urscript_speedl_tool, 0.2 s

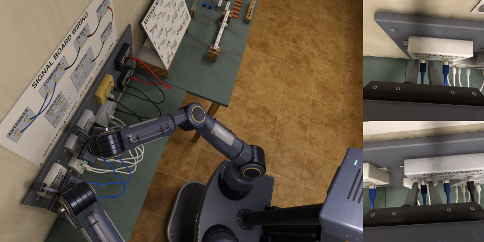R -229 872 260, -55 81 18, 31 0 95, 22. L -281 872 104, -51 84 17, 33 0 94, 19. Base. Camera 1985, 14 91 40, 99 -15 0

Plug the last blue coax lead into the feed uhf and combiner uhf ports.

speedl(in_tool([-0.001, 0.003, -0.004, 0.00, 0.00, 0.00]), a=5) # right
rq_move(194) # right
speedl(in_tool([-0.002, -0.001, -0.006, 0.00, 0.00, 0.00]), a=5) # left
rq_move(197) # left
set_base([-0.002, 0.000, 0.00])
